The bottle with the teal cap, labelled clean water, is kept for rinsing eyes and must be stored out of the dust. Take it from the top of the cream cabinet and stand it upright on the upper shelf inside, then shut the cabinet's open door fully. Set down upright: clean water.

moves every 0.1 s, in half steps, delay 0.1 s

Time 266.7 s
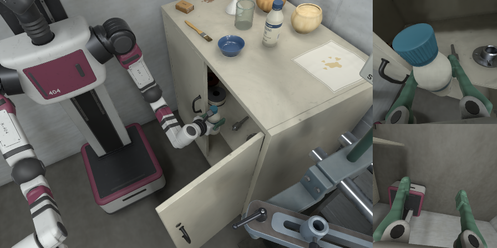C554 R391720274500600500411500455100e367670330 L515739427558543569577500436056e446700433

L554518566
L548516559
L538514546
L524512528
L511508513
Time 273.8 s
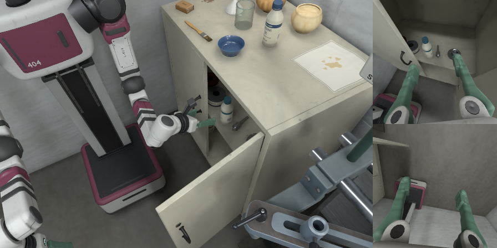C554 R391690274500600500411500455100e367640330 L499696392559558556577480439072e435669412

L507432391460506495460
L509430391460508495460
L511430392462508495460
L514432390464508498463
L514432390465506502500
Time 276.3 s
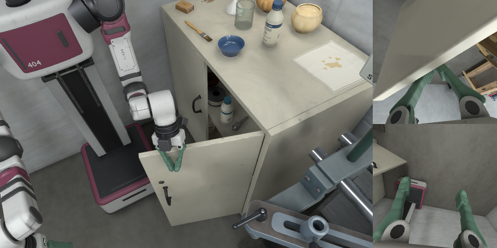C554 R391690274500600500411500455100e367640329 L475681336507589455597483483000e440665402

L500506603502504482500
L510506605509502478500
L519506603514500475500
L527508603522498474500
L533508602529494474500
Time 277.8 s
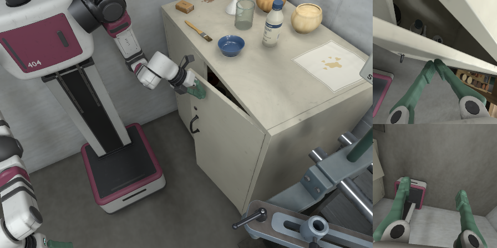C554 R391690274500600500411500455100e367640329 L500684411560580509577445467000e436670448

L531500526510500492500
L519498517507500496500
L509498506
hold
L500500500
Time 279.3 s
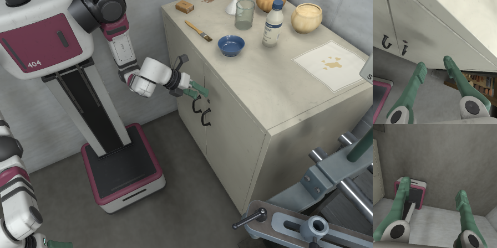C554 R391690274500600500411500455100e367640330 L497676404566574516573443463044e429672433

L485478470500500500540
L492486482500500500540
L497494493500500500533
hold
L500500500
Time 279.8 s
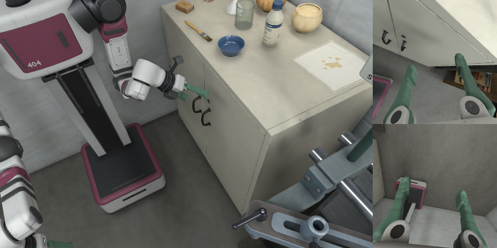C554 R391690274500600500411500455100e367640330 L494672398565574516573443463089e426671421

hold
hold
hold
hold
hold
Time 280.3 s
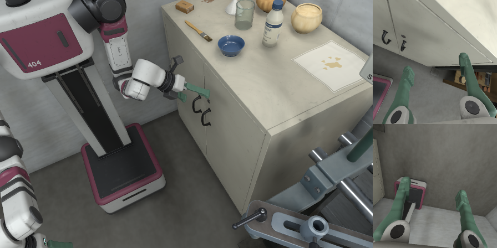C554 R391690274500600500411500455100e367640330 L494672398565574516573443463099e426671421

hold
hold
hold
hold
hold
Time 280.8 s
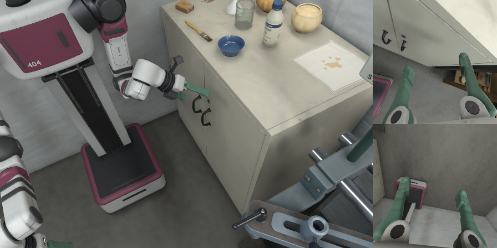C554 R391690274500600500411500455100e367640330 L494672398565574516573443463099e426671421

done
